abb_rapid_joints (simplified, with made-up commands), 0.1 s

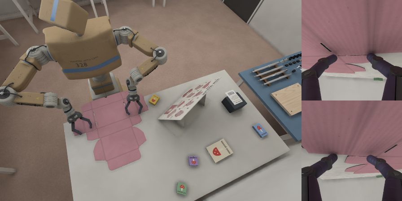R joints 91 41 -108 120 -45 -43 53, 466 -185 19, 61 22 -76, -22 97 10, 58, tips 0 -37 146, 0 38 146. L joints 90 38 -107 120 -49 -45 58, 464 171 19, 61 -21 -76, 21 97 -10, 59, tips 0 39 146, 0 -37 146. Torso joints 403. Base. Camera 918 99 1023, -44 20 -88, 37 93 2
T_ROB_R: MoveAbsJ [90.6,41.4,-107.9,119.9,-45.3,-43.3,53.0], v10, fine, tool0;
T_ROB_R: g_MoveTo 58.5;
T_ROB_R: Set_thumb [0.0,-36.9,146.0];
T_ROB_R: Set_index [0.0,38.1,146.3];
T_ROB_L: MoveAbsJ [90.1,37.9,-106.8,119.6,-49.3,-45.0,57.8], v10, fine, tool0;
T_ROB_L: g_MoveTo 59.4;
T_ROB_L: Set_thumb [0.0,38.5,145.9];
T_ROB_L: Set_index [0.0,-37.5,146.3];
Set_torso [403.4];
Set_base [0.0,0.0,0.0];

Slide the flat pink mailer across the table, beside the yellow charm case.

T_ROB_R: MoveAbsJ [90.3,41.5,-107.9,119.6,-44.8,-42.9,52.5], v30, fine, tool0;
T_ROB_R: g_MoveTo 59.2;
T_ROB_R: Set_thumb [0.0,-37.9,146.1];
T_ROB_R: Set_index [0.0,38.5,146.4];
T_ROB_L: MoveAbsJ [89.9,38.1,-106.8,119.4,-48.7,-44.6,57.3], v40, fine, tool0;
T_ROB_L: g_MoveTo 60.8;
T_ROB_L: Set_thumb [0.0,39.2,146.7];
T_ROB_L: Set_index [0.0,-37.8,146.3];
Set_base [0.0,0.1,0.0];
